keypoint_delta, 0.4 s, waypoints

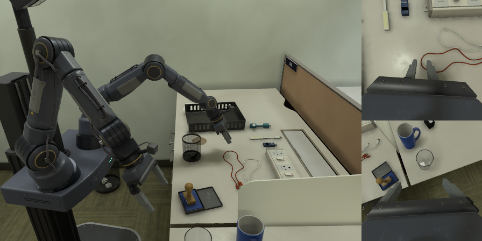R -88 573 643, 48 87 -14, -28 0 -96, 110. L 223 725 1202, 48 87 -8, -16 0 -99, 25. Camera 796, -1 45 89, 100 3 0

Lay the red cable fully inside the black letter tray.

R500500500 L516558502497499492503499491
